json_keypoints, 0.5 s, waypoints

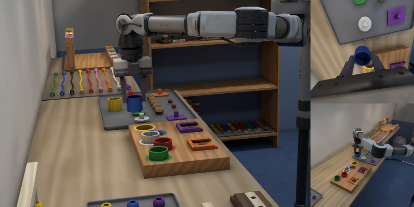R 765 61 105, 0 1 -100, -100 0 0, 47. Base. Camera 920 1574 481, -14 -96 -25, -99 15 -5
{"arm": {"points": [765.0, 59.8, 225.2, 798.6, 61.0, 105.2, 731.6, 60.9, 105.1]}, "base": [0.0, 0.0, 0.000]}

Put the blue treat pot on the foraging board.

{"arm": {"points": [727.4, 203.3, 222.0, 755.6, 204.8, 101.9, 698.6, 204.7, 102.1]}, "base": [-0.1, 0.1, 0.000]}
